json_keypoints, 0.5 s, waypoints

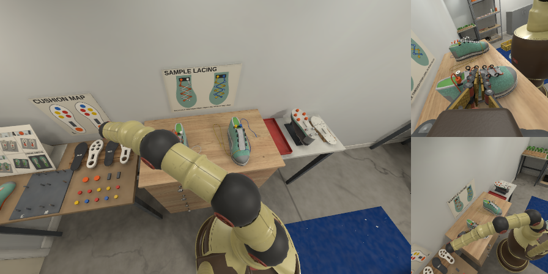R 501 298 1069, -10 -91 -41, -95 21 -24, 3. Camera 46 193 1730, 57 -10 -82, -16 -99 1
{"arm": {"points": [512.1, 406.9, 1118.6, 511.5, 295.7, 1072.2, 489.7, 300.5, 1066.7]}}

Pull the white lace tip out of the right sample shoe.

{"arm": {"points": [518.9, 436.1, 1124.5, 517.2, 325.2, 1077.5, 498.3, 329.3, 1072.7]}}
